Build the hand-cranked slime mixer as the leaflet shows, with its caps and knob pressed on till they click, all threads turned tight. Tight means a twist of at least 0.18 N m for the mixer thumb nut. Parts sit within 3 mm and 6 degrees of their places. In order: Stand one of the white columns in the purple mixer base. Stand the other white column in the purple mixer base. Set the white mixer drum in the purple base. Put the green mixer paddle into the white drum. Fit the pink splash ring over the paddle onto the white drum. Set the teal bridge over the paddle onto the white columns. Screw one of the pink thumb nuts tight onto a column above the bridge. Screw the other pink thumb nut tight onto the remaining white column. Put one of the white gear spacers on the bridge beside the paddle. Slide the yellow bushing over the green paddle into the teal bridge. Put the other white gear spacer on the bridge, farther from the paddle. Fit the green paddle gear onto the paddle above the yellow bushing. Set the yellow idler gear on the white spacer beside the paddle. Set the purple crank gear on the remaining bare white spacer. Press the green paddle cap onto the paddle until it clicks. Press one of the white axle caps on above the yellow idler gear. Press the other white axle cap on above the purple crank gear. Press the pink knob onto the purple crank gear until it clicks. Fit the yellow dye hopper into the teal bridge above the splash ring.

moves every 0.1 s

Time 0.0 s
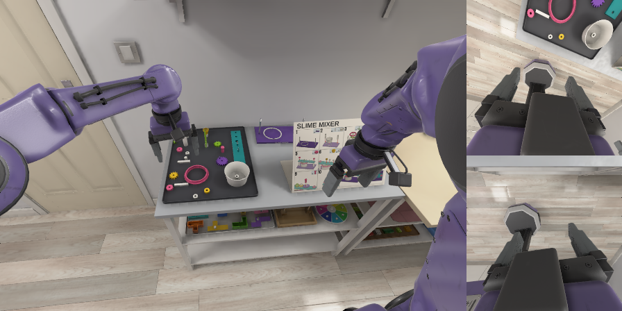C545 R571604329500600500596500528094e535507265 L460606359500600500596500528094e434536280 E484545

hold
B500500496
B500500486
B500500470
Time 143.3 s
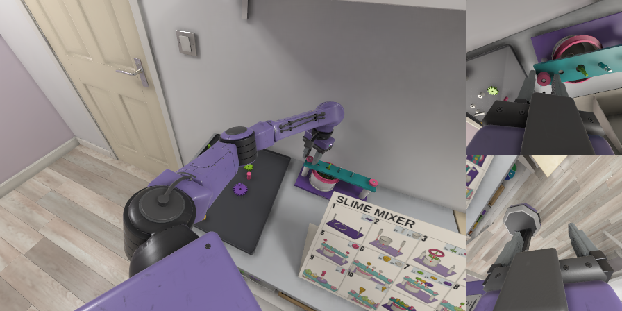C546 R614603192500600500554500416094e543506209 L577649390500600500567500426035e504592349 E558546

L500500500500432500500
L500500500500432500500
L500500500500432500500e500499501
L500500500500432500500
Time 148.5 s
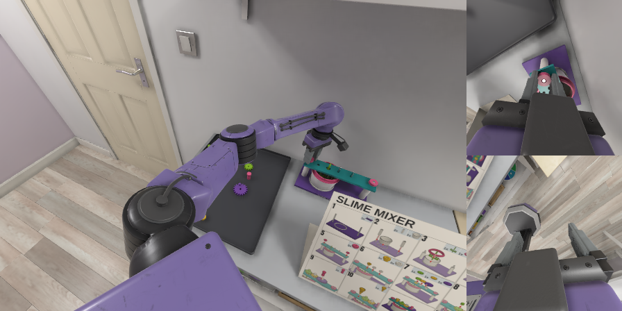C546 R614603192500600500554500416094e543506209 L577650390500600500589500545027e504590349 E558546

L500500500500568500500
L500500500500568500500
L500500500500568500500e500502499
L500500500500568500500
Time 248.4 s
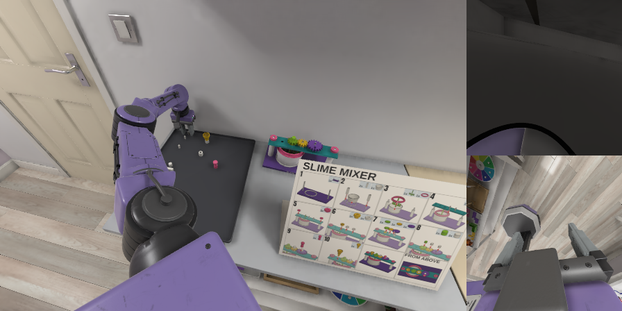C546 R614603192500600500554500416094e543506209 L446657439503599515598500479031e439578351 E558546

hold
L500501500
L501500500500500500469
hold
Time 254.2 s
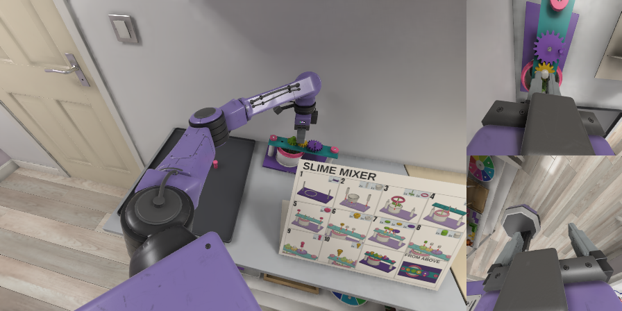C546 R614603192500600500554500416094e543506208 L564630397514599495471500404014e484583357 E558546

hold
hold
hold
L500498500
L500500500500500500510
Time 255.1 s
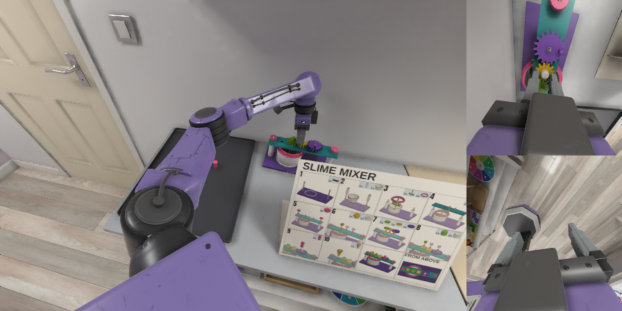C546 R614603192500600500554500416094e543506209 L564630397514599495471500404023e485583357 E558546

hold
hold
L500491499
L497482499500499500500
L483475499500494500500
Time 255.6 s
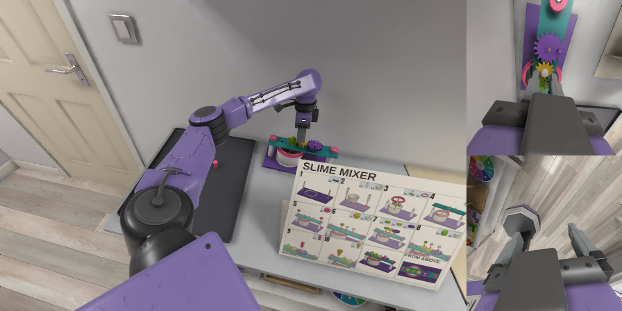C546 R614603192500600500554500416094e543506209 L564627397514599495471500404023e485582357 E558546

L466475499499488501508e466492505
L448483498498481502500e450493505
L438492498497478503500e442496501
L433503497497476503500
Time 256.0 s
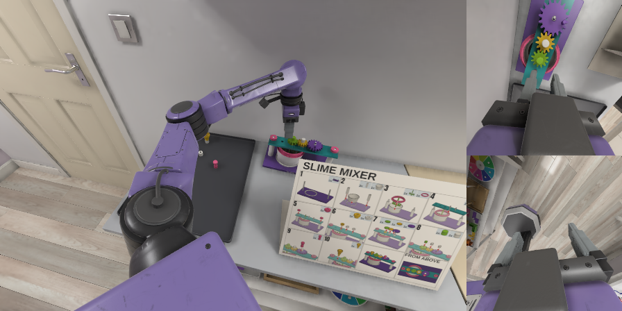C546 R614603192500600500554500416094e543506209 L548621396513599497491498400031e471579359 E558546

L432510497497476504500
L431514497497475504500
L431516497497475504500
L431517497497475503500
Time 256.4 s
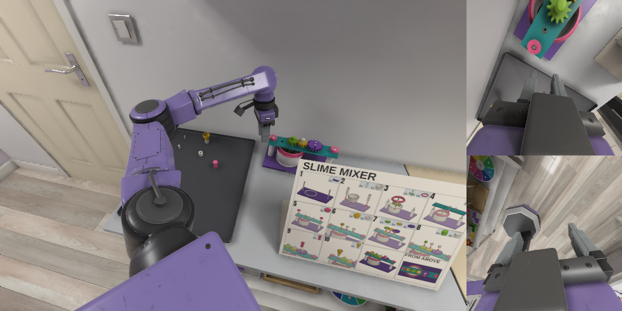C546 R614603192500600500554500416094e543506209 L529625395510599498516496401031e450576355 E558546

L431517497497475503500
L431517497498475503500
L431516497498475503500
L432516496498475503500e457481470
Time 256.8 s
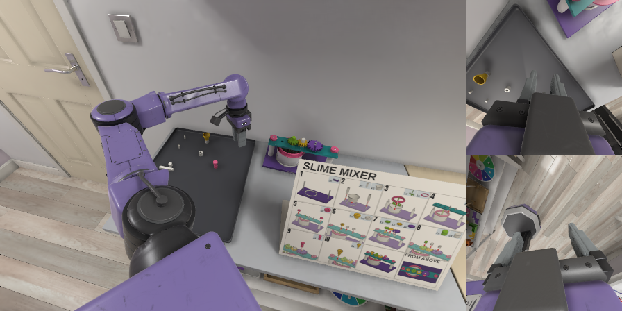C546 R614603192500600500554500416094e543506209 L506630394508600498543495410031e433572347 E558546

L432516497498475503500
L432516497498475503500
L432515497499476503500
L432515497499476503500
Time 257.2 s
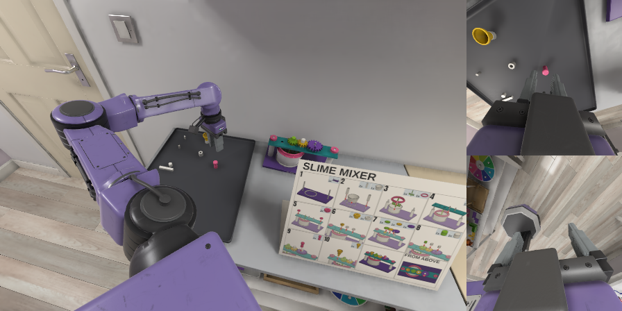C546 R614603192500600500554500416094e544506209 L484636393506600498567495426031e421566337 E558546

L432515497500476503500
L432515497500475503500
L433516497500475503500
L433516497500475502500
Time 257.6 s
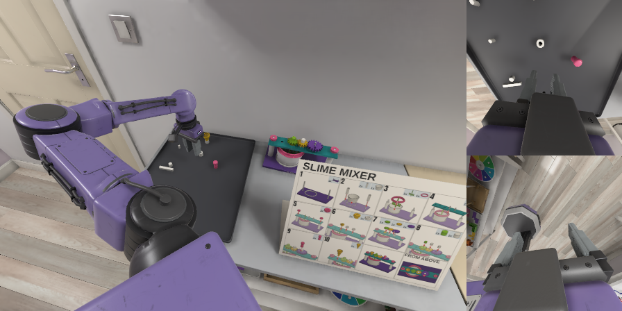C546 R614603192500600500554500416094e544506209 L459642392503600499587498451031e413562327 E558546

L433516497500476502500
L436518498500477502500
L444521498500480502500
L461523498500486502500
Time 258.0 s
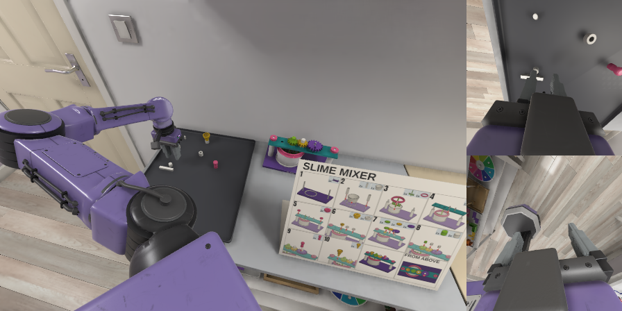C546 R614603192500600500554500416094e544506209 L438648391501600500597499475031e410560320 E558546

L479523499
L494516499
L499509500
hold
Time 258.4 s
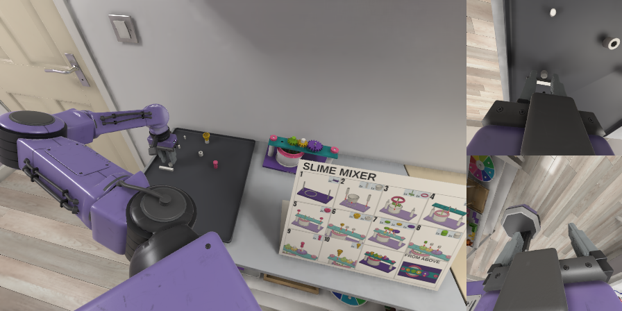C546 R614603192500600500554500416094e544506208 L435653391500600500598500479031e409561320 E558546

hold
hold
L501505500
L501511500
L501516500
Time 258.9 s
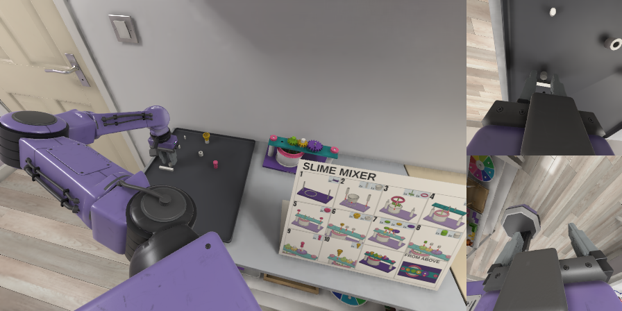C546 R614603192500600500554500416094e544506209 L435655391500600500598500478031e410561321 E558546

L500517500
hold
L499506500
hold
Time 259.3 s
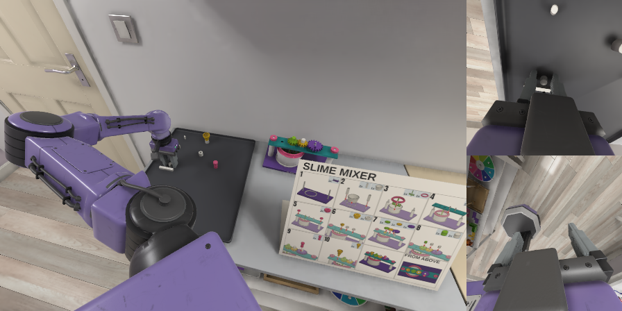C546 R614603192500600500554500416094e544506209 L435659391500600500598500478031e410563322 E558546

L500500500500499500469
hold
hold
hold
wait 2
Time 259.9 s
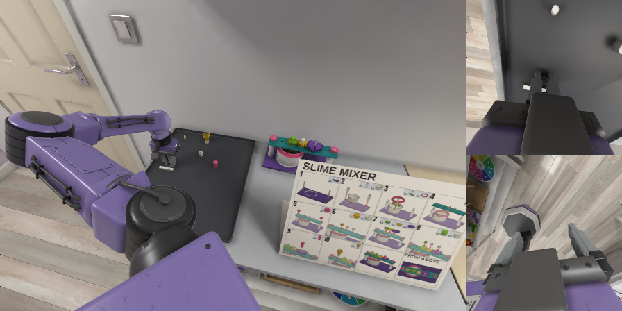C546 R614603192500600500554500416094e544506209 L435659391500600500598500479014e410563322 E558546

L502491500
L506483500500501500500
L521476500500502500500
L538475500500503500500
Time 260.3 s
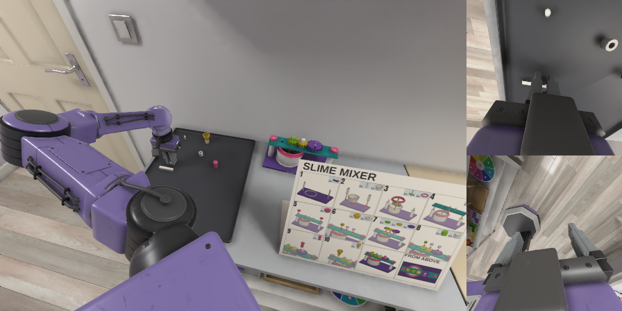C546 R614603192500600500554500416094e544506209 L438654391500600500598500478014e410561321 E558546

L554476500500504500500
L563478501500504500500
L567480501500504500500
L567480500500504500500
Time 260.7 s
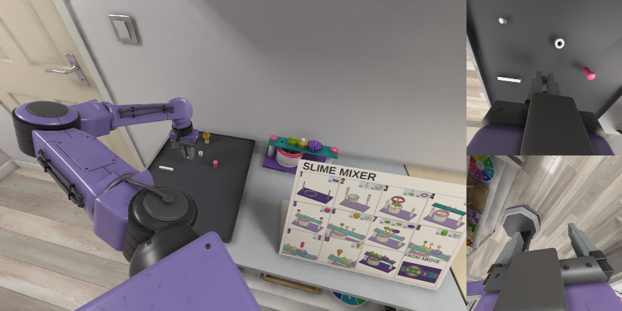C546 R614603192500600500554500416094e543506209 L459647391500600500596500474014e413560326 E558546

L568480500500505500500
L567480500500505500500
L568480501500505499500
L568480501500505499500
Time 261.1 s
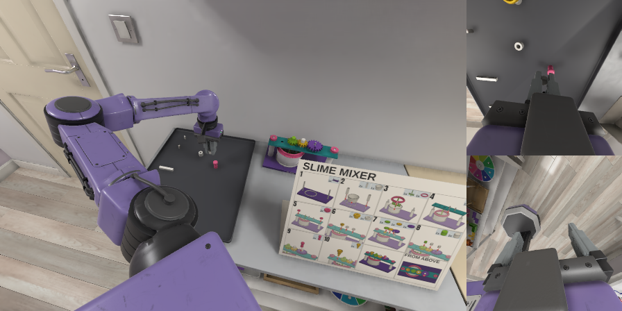C546 R614603192500600500554500416094e544506209 L481640392500600500595500468014e420563335 E558546

L567480501500505499500
L568480500500505500500
L567480500500504500500
L568480501500504500500
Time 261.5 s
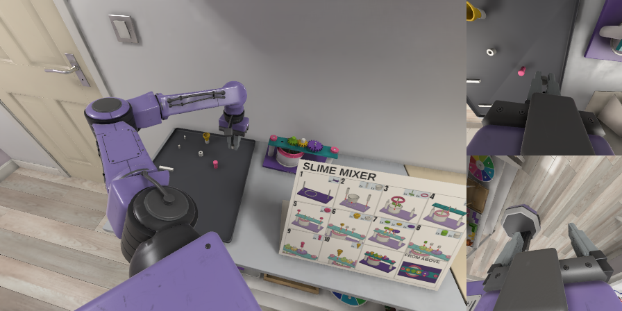C546 R614603192500600500554500416094e544506209 L503633392500600500593500463014e431570346 E558546

L567480501500505500500
L568480501500505500500
L567480500501505500500
L568479500501504500500e561519517
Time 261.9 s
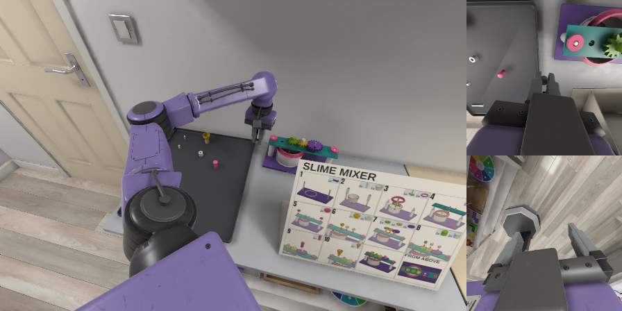C546 R614603192500600500554500416094e544506209 L523628393500600499591500459014e448577355 E558546

L568480500501505500500
L568481500500505499500
L568485501501505499500
L569487501501505499500
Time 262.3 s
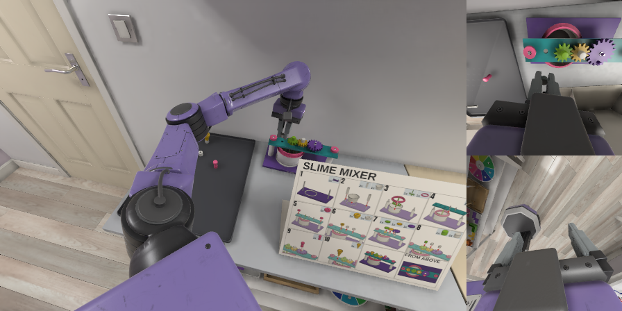C546 R614603192500600500554500416094e543506209 L548620393500600499588500453014e470581358 E558546

L569490500501505500500e574499492
L569492501501505500500e577496485
L566497501501504500500e575496477
L559503501501504499500
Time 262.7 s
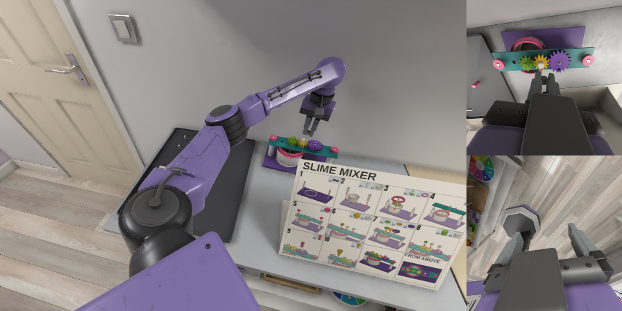C546 R614603192500600500554500416094e543506209 L568618393499600499586500449014e496579355 E558546

L540511500
L521517500
L506515501
hold
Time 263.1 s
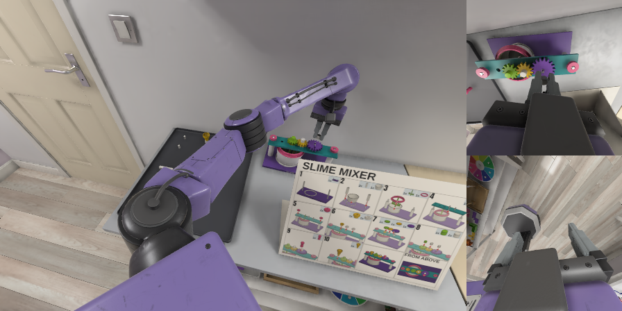C546 R614603192500600500554500416094e543506209 L578623393500600500585500447014e508579349 E558546

L499503502
hold
hold
hold
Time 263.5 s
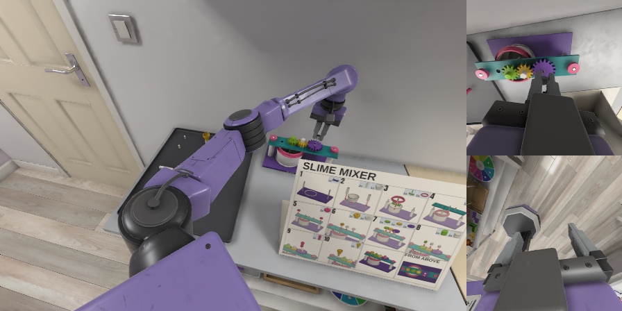C546 R614603192500600500554500416094e543506209 L578623394500600500585500447014e507579349 E558546

L499508500
L499515500
L499518500
L500514500
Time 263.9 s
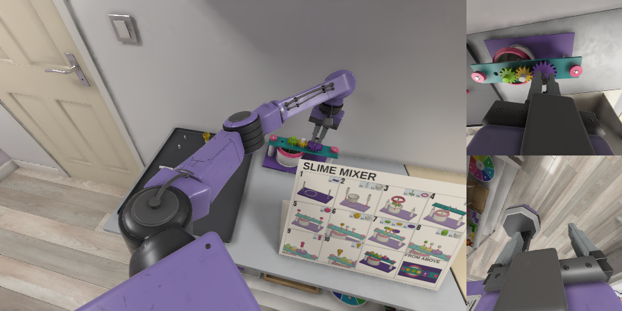C546 R614603192500600500554500416094e543506209 L578627394500600500585500447014e507581350 E558546

L500511500
L500509500
L500509500
L500508500
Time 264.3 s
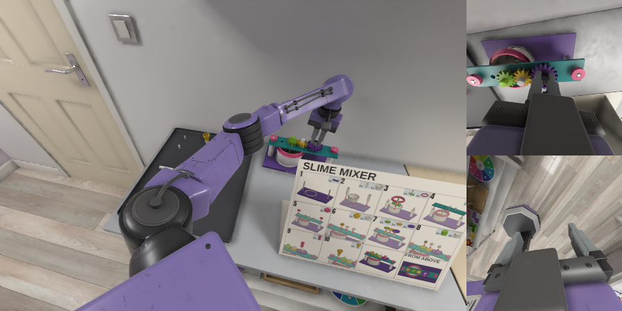C546 R614603192500600500554500416094e543506209 L578630394500600500585500447014e507582350 E558546

L500507500
L500508500
hold
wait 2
L500502500
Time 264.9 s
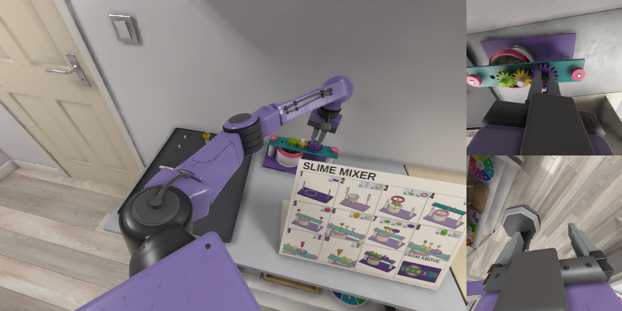C546 R614603192500600500554500416094e544506209 L578630394501600500585500447014e507582350 E558546

L500498500
L500497500
hold
hold
hold
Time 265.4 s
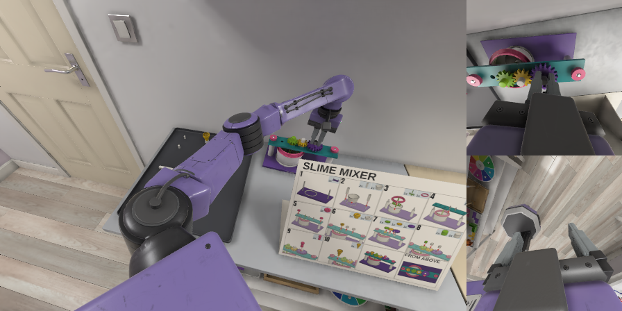C546 R614603192500600500554500416094e543506208 L578630393500600500585500447014e507582349 E558546

hold
L500498500
L500499500500500500510
hold
L500500500
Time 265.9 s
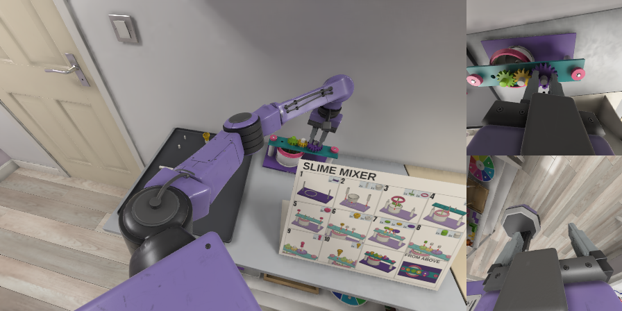C546 R614603192500600500554500416094e543506209 L578630394500600500585500447024e507581350 E558546

hold
hold
hold
hold
L500491499
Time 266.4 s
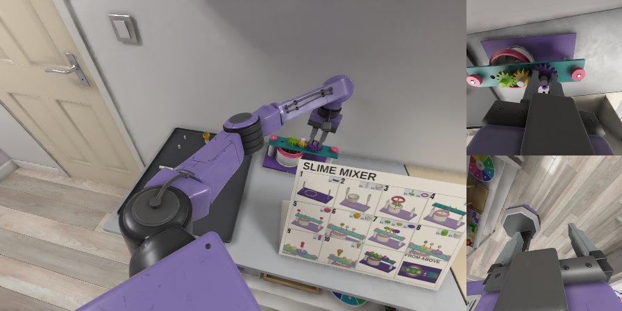C546 R614603192500600500554500416094e543506209 L578630394500600500585500447024e507582349 E558546

L498482499500501500500e497497501
L486474499500505500500
L471473498500511500511
L454480499500517500500
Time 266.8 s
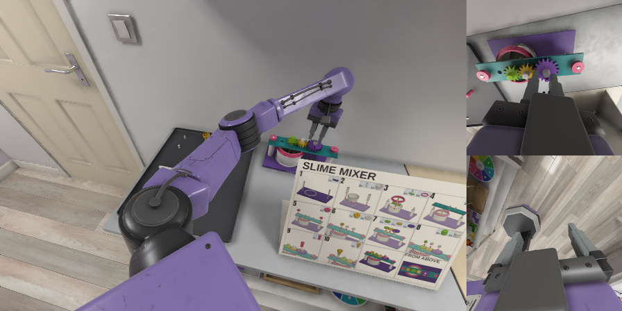C546 R614603192500600500554500416094e543506209 L575623393500600500582500443025e502580352 E558546

L444488498500521500500e438505521
L439495498500523500500e433507516
L438500496500525501500e435506511
L438504496499525501500e437504506
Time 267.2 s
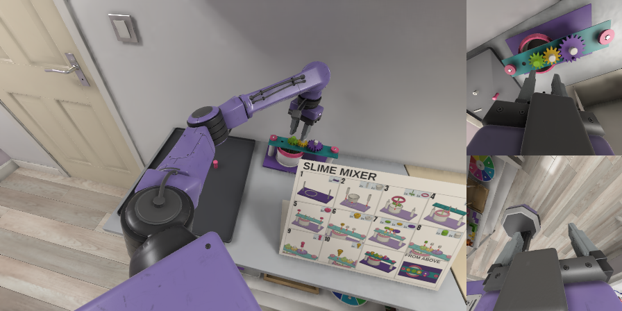C546 R614603192500600500554500416094e544506208 L556620392501600501566500425035e481582358 E558546

L438508496499525501500
L438512497499524501500
L438514497499524501500
L437517497499524501500
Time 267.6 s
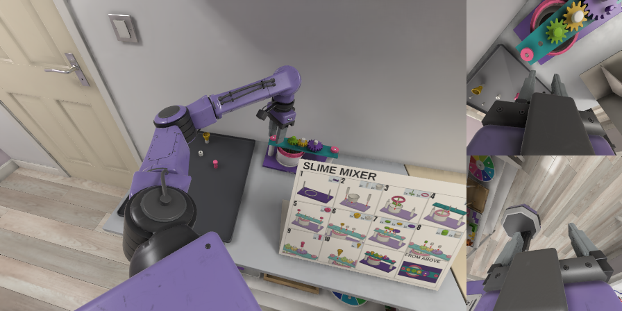C546 R614603192500600500554500416094e543506208 L536623391501600501542500409035e460582357 E558546

L437519496499524501500
L437521496499524501500
L438521496500524501500
L438521497500525500500
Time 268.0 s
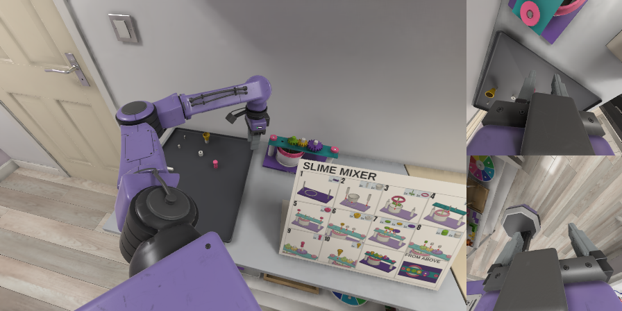C546 R614603192500600500554500416094e543506209 L516630390500600500516500401035e441575352 E558546

L438521497500525500500
L438521497499524500500
L439521497499524501500
L444523497499522501500
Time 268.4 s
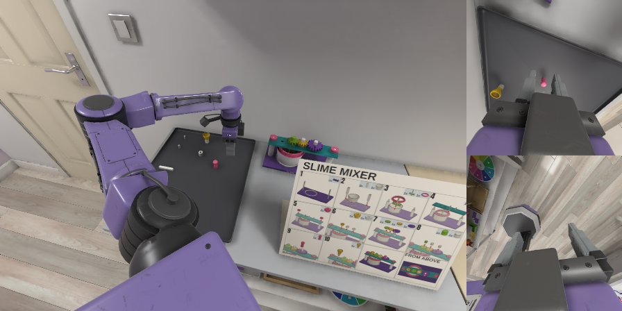C546 R614603192500600500554500416094e543506209 L495637389500600500488500401035e427566342 E558546

L451525497500519500500
L466527498500513500500
L482524499
L494517500
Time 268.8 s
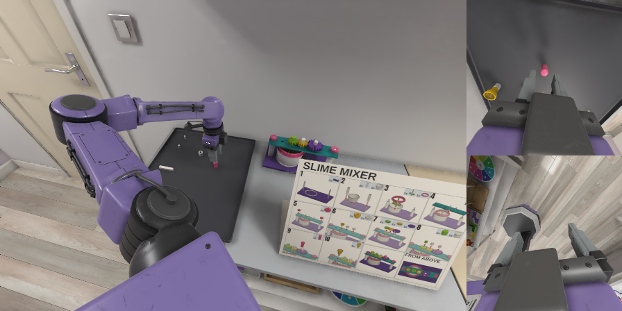C546 R614603192500600500554500416094e544506209 L482645388500600500471500404035e422563337 E558546

hold
hold
hold
hold
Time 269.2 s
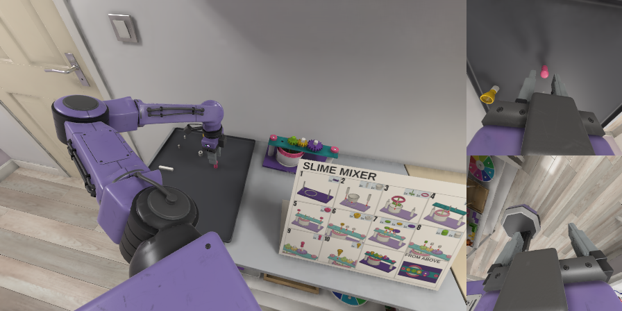C546 R614603192500600500554500416094e543506209 L482647388500600500471500404035e422563337 E558546

L500507499
L500514499
L500519499500501500500
L500518500
